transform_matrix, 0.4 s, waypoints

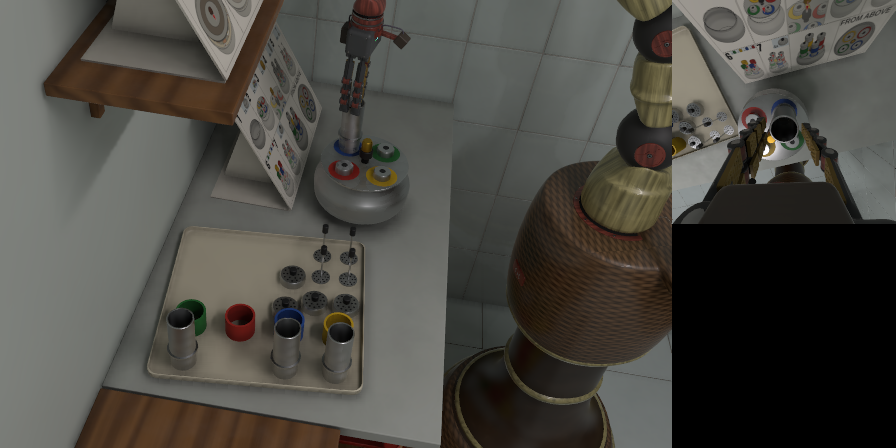R 559 -287 263, 1 0 -100, -48 -87 0, 57. Camera 883 1023 1168, -17 -70 -69, -98 15 9
matrix: 0.875 -0.484 0.009 0.559 -0.484 -0.875 -0.003 -0.287 0.009 -0.002 -1.000 0.263; gripper: 0.057

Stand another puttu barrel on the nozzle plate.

matrix: 0.875 -0.484 0.000 0.564 -0.484 -0.875 0.004 -0.248 -0.002 -0.003 -1.000 0.293
